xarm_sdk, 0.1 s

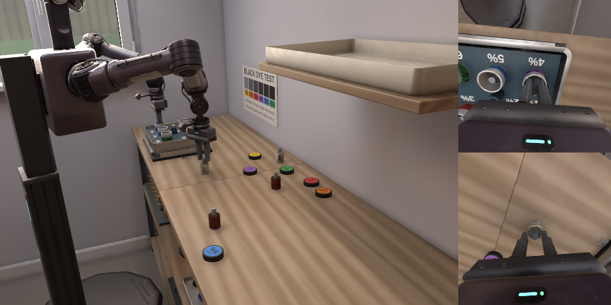R 447 -203 66, 0 -1 -100, -27 96 -1, 28. L 478 277 100, 0 0 -100, 24 97 0, 12. Base. Camera -225 -1463 587, 50 80 -33, 84 -55 -6
right.set_servo_cartesian([447.0, -203.2, 65.7, -179.6, 0.1, -164.5])
right.set_gripper_position(217)
left.set_servo_cartesian([478.1, 277.1, 99.7, -180.0, -0.1, 166.0])
left.set_gripper_position(93)
base.move(0.0, 0.0, 0.0)

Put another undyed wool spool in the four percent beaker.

right.set_servo_cartesian([447.0, -203.3, 65.7, -179.6, 0.1, -164.5])
right.set_gripper_position(3)
left.set_servo_cartesian([478.3, 276.8, 99.6, -180.0, -0.1, 166.0])
left.set_gripper_position(209)
base.move(0.0, -0.1, 0.0)
